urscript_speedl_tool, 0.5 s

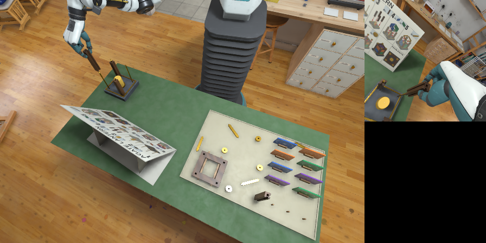R -447 545 644, -1 100 1, -48 1 -88, 6, tips 16 31 124, 16 59 125, 7 45 63, -10 43 56, -22 42 51. Base. Camera 823, -3 88 47, 100 4 0

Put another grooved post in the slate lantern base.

speedl(in_tool([0.001, 0.000, 0.013, -0.01, 0.00, -0.02]), a=5)
rq_move(255)
set_thumb([0.000, 0.000, 0.000])
set_index([0.000, 0.000, 0.000])
set_middle([0.000, 0.000, 0.000])
set_ring([0.000, 0.000, 0.000])
set_little([0.000, 0.000, 0.000])
set_base([0.000, 0.000, 0.000])
